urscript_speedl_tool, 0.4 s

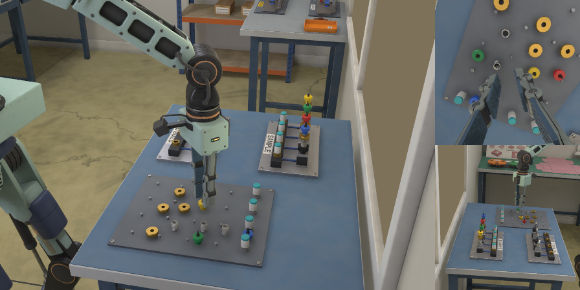R -26 597 811, 0 100 0, -49 0 87, 26. Base. Camera 673, 0 51 86, 100 0 0

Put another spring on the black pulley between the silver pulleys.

speedl(in_tool([0.026, -0.035, 0.037, -0.02, -0.01, -0.16]), a=5)
rq_move(207)
set_base([0.000, 0.000, 0.000])
